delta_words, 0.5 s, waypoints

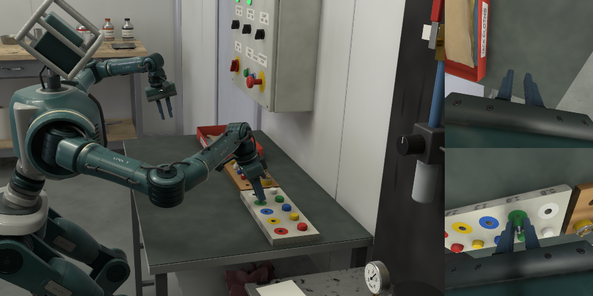R 118 631 1337, 33 94 9, -26 0 97, 18. L -207 537 1840, 20 98 6, -95 21 -25, 20. Base. Camera 679, 0 34 94, 100 -1 0

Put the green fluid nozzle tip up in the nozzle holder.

R down 9 tipaway 0 close 3 L right 0 B500500500
